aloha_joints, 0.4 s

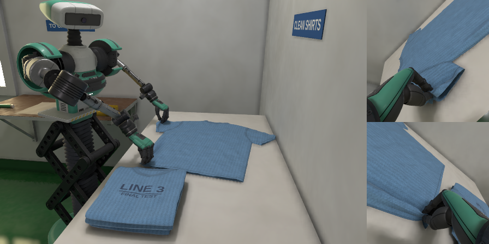R joints 90 28 -127 116 26 -66 112, 396 -37 19, 0 0 -100, 100 9 0, 0, tips 14 38 125, 21 50 126, 3 49 124, -12 47 121, -28 49 109. L joints 91 130 -132 130 38 -22 32, 229 438 33, 0 0 -100, -100 -9 0, 0, tips 14 -41 124, 21 -51 126, 6 -52 127, -12 -47 122, -28 -49 109. Torso joints 311. Base. Camera 995 -1013 589, -37 87 -32, 92 39 0
[1.580, 2.263, -2.297, 2.268, 0.657, -0.381, 0.558, 0.00, 0.014, -0.041, 0.124, 0.021, -0.051, 0.126, 0.006, -0.052, 0.127, -0.012, -0.047, 0.122, -0.028, -0.049, 0.109, 1.564, 0.482, -2.209, 2.030, 0.450, -1.148, 1.947, 0.00, 0.014, 0.038, 0.125, 0.021, 0.050, 0.126, 0.003, 0.049, 0.124, -0.012, 0.047, 0.121, -0.028, 0.049, 0.109, 0.311, 0.000, 0.000, 0.000]

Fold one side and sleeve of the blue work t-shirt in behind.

[1.448, 2.239, -2.087, 2.327, 0.823, -0.440, 0.526, 0.00, 0.020, -0.077, 0.106, 0.019, -0.030, 0.116, 0.005, -0.040, 0.120, -0.012, -0.047, 0.122, -0.028, -0.050, 0.109, 1.595, 0.491, -2.185, 2.022, 0.548, -1.117, 1.886, 0.00, 0.019, 0.074, 0.106, 0.019, 0.030, 0.115, 0.005, 0.041, 0.120, -0.012, 0.047, 0.121, -0.028, 0.050, 0.109, 0.311, 0.000, 0.000, 0.000]
